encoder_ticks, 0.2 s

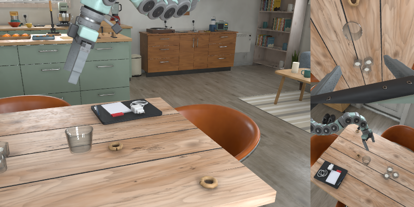R joints -14 14 29 17 24 -35 -139, 687 -307 282, 14 -38 -91, 85 53 -9, 110. Torso joints 426. Base. Camera 1442 76 471, -93 -16 -33, -17 99 1
1888,2209,2382,2240,2321,1647,466,110,426,0,0,2048

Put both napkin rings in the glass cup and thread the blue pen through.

1884,2209,2379,2239,2319,1646,488,70,426,0,0,2048
